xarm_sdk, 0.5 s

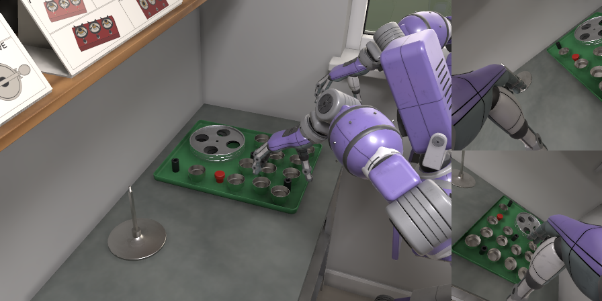R 388 -162 293, 0 0 -100, 100 0 0, 96, tips 15 -12 123, 21 106 124, 4 106 125, -13 107 122. L 436 182 278, 0 0 -100, -100 0 0, 96, tips 15 12 123, 21 -106 124, 4 -106 125, -13 -107 122. Base. Camera 198 1059 952, 33 -75 -57, -92 -40 0
right.set_servo_cartesian([387.8, -161.6, 293.4, 179.9, -0.1, 90.0])
right.set_gripper_position(850)
right.move_thumb(14.9, -12.0, 123.1)
right.move_index(21.1, 105.6, 124.2)
right.move_middle(3.9, 106.3, 125.3)
right.move_ring(-12.6, 106.7, 121.6)
left.set_servo_cartesian([436.0, 181.6, 277.9, -180.0, 0.1, -89.9])
left.set_gripper_position(850)
left.move_thumb(15.0, 12.0, 123.1)
left.move_index(21.1, -105.6, 124.2)
left.move_middle(4.0, -106.2, 125.3)
left.move_ring(-12.6, -106.9, 121.5)
base.move(0.0, 0.0, 0.0)

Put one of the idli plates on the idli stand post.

right.set_servo_cartesian([387.9, -160.7, 293.5, 179.9, 0.0, 90.0])
left.set_servo_cartesian([436.1, 182.5, 277.8, -180.0, 0.0, -90.0])
base.move(21.6, 79.4, -6.2)
